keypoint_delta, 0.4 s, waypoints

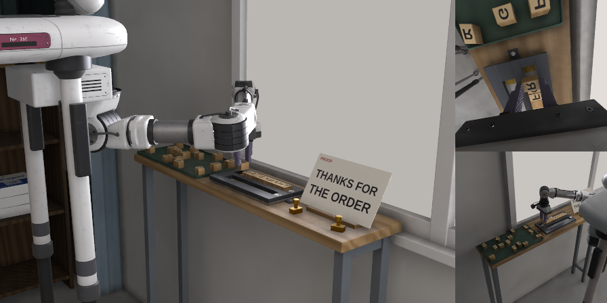R 49 501 1815, 0 100 0, 80 0 60, 31. Base. Camera 564, 0 25 97, 100 0 0

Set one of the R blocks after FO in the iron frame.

R502514498524500518476500482 B499500500
